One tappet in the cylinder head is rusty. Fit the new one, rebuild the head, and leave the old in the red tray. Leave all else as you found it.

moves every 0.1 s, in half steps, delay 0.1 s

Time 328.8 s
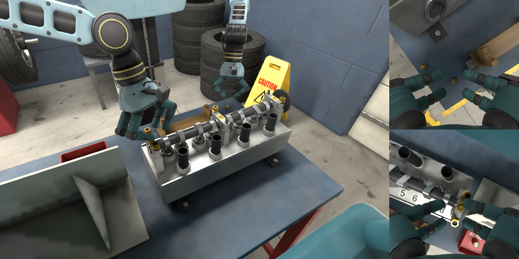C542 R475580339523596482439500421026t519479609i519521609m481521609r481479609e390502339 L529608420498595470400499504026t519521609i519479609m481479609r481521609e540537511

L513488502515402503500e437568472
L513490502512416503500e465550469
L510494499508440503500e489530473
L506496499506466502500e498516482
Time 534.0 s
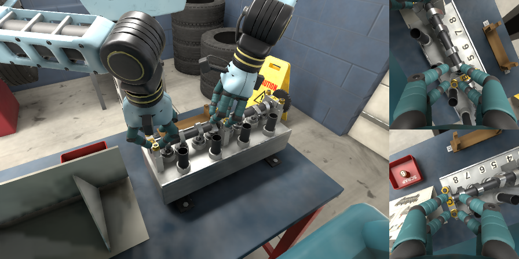C542 R475575335496596529599501513019t519482631i519517631m481516630r481484631e404518340 L512576352471596500499500600020t519519631i519482631m481483631r481517631e559498418

R496488502500470500500m500501500r500499500 L497488501500470500500
R494486501498444499500m500499499r500502499 L499486497500446500500t500499500i500501500
R489488498498410499500r500501500 L503488492500412500500
R487490494500384500500m500499500r500501500 L507492490500384500500
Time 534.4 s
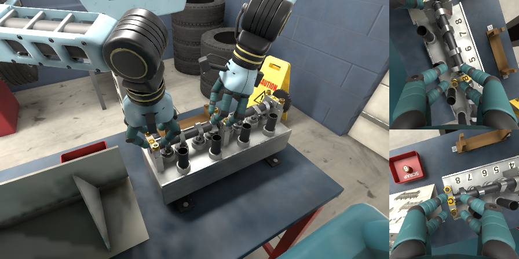C542 R475574335492596528596500527021t519482631i519518631m481519631r481480631e405517340 L512574352471596496484500599022t519519631i519481631m481482631r481518631e560497419

R488494492499368502500 L508494488499368502500e501452510
R490496491499362502500 L510496492499362502500
R491498489499360502500 L511496495499360502500
R493498488500358500500 L512496496499358502500
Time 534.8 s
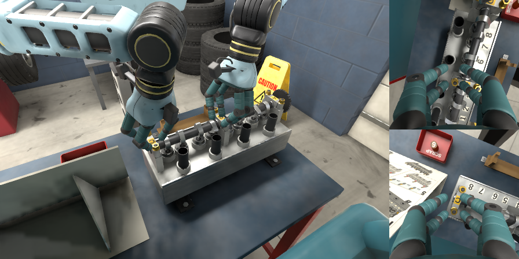C542 R473573333476596517557500582021t519482631i519518631m481519631r481481631e411515340 L514574349481596479425500567020t519518631i519482631m481482631r481518631e561490421

R497498486500358500500e505474496 L513498499498358499500
R500498486500358500500 L513498502498358499500
R503500485499358502500 L514498505498358499500
R505500489499358502500 L513498506498356499500e453488459
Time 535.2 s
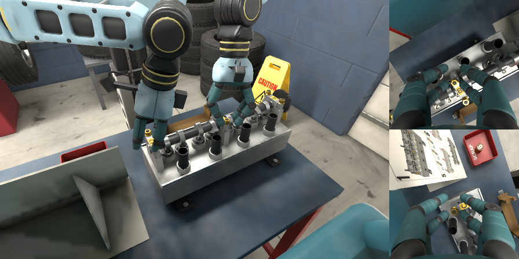C542 R472573330472596494481500598021t519482631i519518631m481518631r481481631e412511339 L517574349502596472400500493020t519518631i519482631m481482631r481518631e556483418

R508498491500360500500 L512498511498356499500e451494458
R512498493500360500500 L511498512498356499500e451500458
R513498495500360500500 L506500516500358500500e453510459
R516498498500358500500 L503500517500358500500
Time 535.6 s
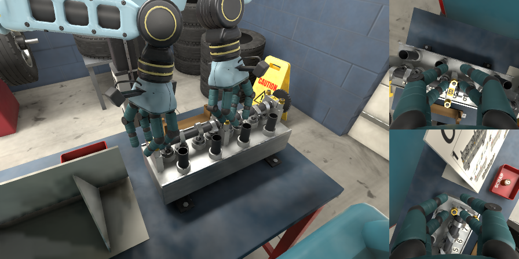C542 R474573328484596476416500555021t519482631i519518631m481518631r481481631e407507339 L520573350522596481436500423020t519518631i519482631m481482631r481518631e549482412

R514498500500358500500 L499500519500358500500
R514498505500358500500 L499498519501358498500
R514498507498358499500 L495498518501360498500
R514498512501358498500 L493498517500360500500
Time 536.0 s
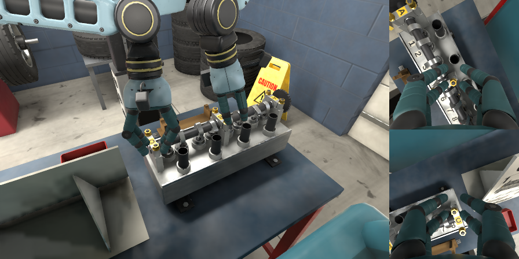C542 R477573327506596472403499478021t519482631i519518631m481518631r481481631e398505339 L520573353529596503511500401020t519518631i519482631m481482631r481518631e543484407

R511498512501360498500e458492505 L489500517500360500500
R510498514501360498500e468494505 L488500514500358500500
R506498516501360498500e481496504 L487500513500358500500
R505500518501358498500 L486500510500358500500
